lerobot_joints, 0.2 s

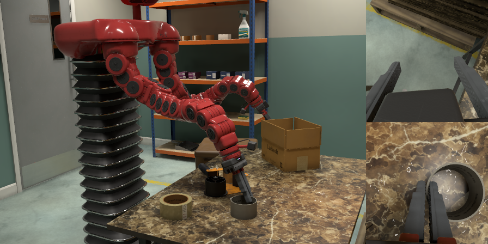R joints -20 22 27 6 30 -25 157, 751 -369 41, 43 -5 -90, -11 -99 0, 5. L joints 23 8 29 31 54 -34 34, 577 438 101, 50 29 -82, 50 -87 0, 80. Torso joints 616. Camera 1175 -1508 535, -49 85 -20, 87 49 -3
{"right_j1.pos": -19.5, "right_j2.pos": 21.8, "right_j3.pos": 27.1, "right_j4.pos": 6.0, "right_j5.pos": 30.1, "right_j6.pos": -24.8, "right_j7.pos": 157.0, "right_grip.pos": 6, "left_j1.pos": 22.7, "left_j2.pos": 8.5, "left_j3.pos": 28.9, "left_j4.pos": 31.0, "left_j5.pos": 53.9, "left_j6.pos": -33.6, "left_j7.pos": 33.9, "left_grip.pos": 100, "t1.pos": 616.4}

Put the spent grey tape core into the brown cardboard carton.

{"right_j1.pos": -24.7, "right_j2.pos": 21.7, "right_j3.pos": 30.8, "right_j4.pos": 6.3, "right_j5.pos": 32.6, "right_j6.pos": -26.0, "right_j7.pos": 156.9, "right_grip.pos": 1, "left_j1.pos": 22.8, "left_j2.pos": 8.5, "left_j3.pos": 28.9, "left_j4.pos": 31.0, "left_j5.pos": 54.0, "left_j6.pos": -33.7, "left_j7.pos": 33.9, "left_grip.pos": 100, "t1.pos": 615.4}
